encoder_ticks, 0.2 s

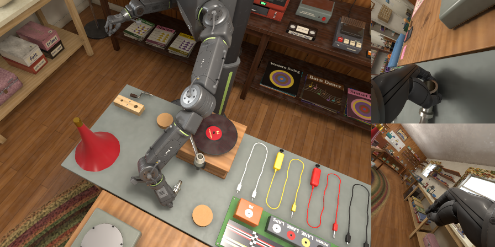R joints -23 35 4 125 31 -24 3, 461 -259 149, 59 16 -79, 76 21 61, 0, tips 12 36 103, 21 41 105, 4 41 104, -9 35 51, -18 34 46. L joints 65 58 -107 42 75 -65 87, 411 641 18, -26 -14 -95, 9 -99 12, 17, tips 14 -24 103, 19 -50 104, 6 -57 105, -8 -34 53, -17 -33 48. Torso joints 769. Base. Camera 445 882 989, -19 -48 -85, -95 32 3
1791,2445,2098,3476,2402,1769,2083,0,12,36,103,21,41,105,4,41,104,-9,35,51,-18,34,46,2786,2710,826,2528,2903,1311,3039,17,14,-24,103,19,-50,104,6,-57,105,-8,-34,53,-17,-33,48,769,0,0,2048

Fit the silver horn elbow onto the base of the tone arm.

1791,2445,2098,3476,2402,1770,2082,0,11,37,102,20,42,105,4,41,104,-9,35,51,-18,34,46,2823,2740,813,2581,2890,1287,3052,0,14,-37,99,18,-43,101,5,-47,101,-8,-34,51,-17,-33,46,769,0,0,2048
